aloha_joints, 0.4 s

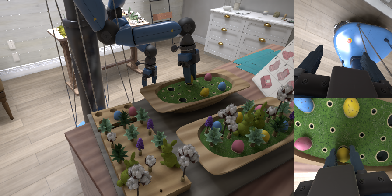R joints -36 21 81 -10 -91 42, 531 59 909, 26 -3 -97, -14 -99 -1, 32. L joints 2 -29 92 0 -62 -2, 198 220 682, 0 0 -100, 0 -100 0, 94. Torso joints 755. Base. Camera 825 -700 1339, -47 68 -57, 81 59 2
[0.039, -0.514, 1.601, 0.000, -1.089, -0.039, 1.00, -0.622, 0.368, 1.414, -0.175, -1.585, 0.738, 0.34, 0.755, 0.000, 0.000, 0.000]

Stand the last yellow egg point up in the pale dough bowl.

[0.039, -0.514, 1.602, 0.000, -1.088, -0.039, 1.00, -0.621, 0.366, 1.385, -0.175, -1.554, 0.743, 0.50, 0.755, 0.000, 0.000, 0.000]
